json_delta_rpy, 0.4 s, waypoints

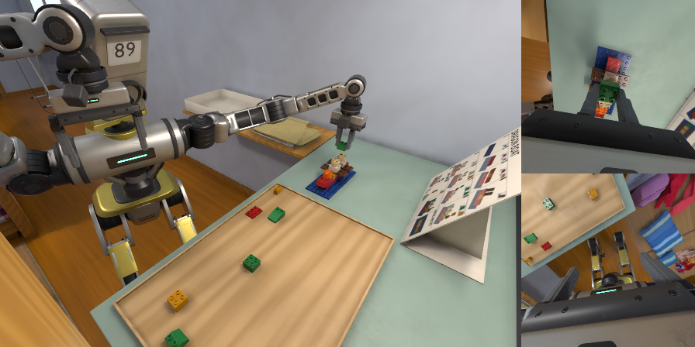R 271 -45 319, 0 0 -100, 0 -100 0, 110. L 271 674 136, 0 0 -100, 96 27 0, 30. Base. Camera 793 -50 563, -69 47 -56, 56 83 1

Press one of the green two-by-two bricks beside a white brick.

{"right": {"position": {"x": 0.1, "y": -0.2, "z": -0.3}}, "left": {"position": {"x": -7.7, "y": 14.6, "z": -3.7}, "rotation": {"roll": -0.4, "pitch": 0.1, "yaw": 0.5}, "grip": 0.00}, "base": {"forward": -0.2, "left": -0.1, "turn_left": 0.0}}
